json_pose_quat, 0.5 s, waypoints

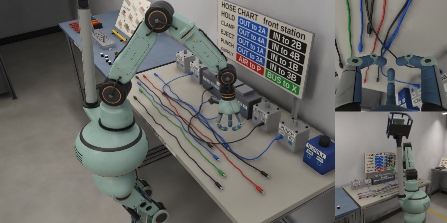R 354 -318 84, -1 -14 -99, 99 -16 1, 24, tips 0 -19 133, 17 10 133, -17 10 133. Base. Camera -403 -1275 1004, 36 75 -56, 88 -48 -7
{"arm": {"position": [0.354, -0.318, 0.084], "rotation": [0.049, 0.759, 0.647, -0.048], "gripper": 0.024, "thumb": [0.000, -0.019, 0.133], "index": [0.017, 0.010, 0.133], "middle": [-0.017, 0.010, 0.133]}, "base": [0.000, 0.000, 0.000]}

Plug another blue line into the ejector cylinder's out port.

{"arm": {"position": [0.363, -0.286, 0.036], "rotation": [0.030, 0.757, 0.652, 0.024], "gripper": 0.023, "index": [0.017, 0.010, 0.132], "middle": [-0.018, 0.010, 0.133]}}
